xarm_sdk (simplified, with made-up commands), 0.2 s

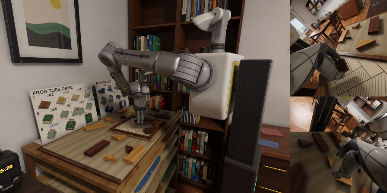R 645 -199 106, -3 3 -100, -70 72 4, 54, tips 13 16 134, 26 86 136, 7 86 135, -11 43 71. L 455 114 83, -3 2 -100, 86 -50 -4, 39, tips 14 -22 134, 25 -77 135, 7 -78 136, -12 -47 60. Base. Camera -177 790 449, 63 -74 -22, -76 -65 1
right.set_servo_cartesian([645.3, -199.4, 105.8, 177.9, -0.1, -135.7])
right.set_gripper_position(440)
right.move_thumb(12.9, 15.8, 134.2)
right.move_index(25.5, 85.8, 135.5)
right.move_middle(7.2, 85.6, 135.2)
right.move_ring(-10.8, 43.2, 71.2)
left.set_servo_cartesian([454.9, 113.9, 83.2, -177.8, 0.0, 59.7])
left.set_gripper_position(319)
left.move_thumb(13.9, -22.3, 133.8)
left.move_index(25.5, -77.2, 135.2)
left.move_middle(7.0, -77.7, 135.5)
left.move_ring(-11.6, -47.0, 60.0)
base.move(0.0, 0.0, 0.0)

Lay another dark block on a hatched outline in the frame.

right.set_servo_cartesian([645.3, -199.3, 105.8, 178.0, -0.1, -135.7])
right.move_thumb(13.2, 15.8, 134.2)
right.move_index(25.5, 86.0, 135.6)
right.move_middle(7.2, 86.2, 135.2)
right.move_ring(-10.7, 43.0, 70.9)
left.set_servo_cartesian([454.2, 115.1, 72.2, -177.8, 0.1, 59.7])
left.set_gripper_position(199)
left.move_thumb(14.4, -44.3, 128.8)
left.move_index(24.5, -67.3, 133.2)
left.move_middle(6.1, -65.7, 131.5)
left.move_ring(-11.1, -46.4, 60.3)
base.move(0.0, 0.1, 0.0)
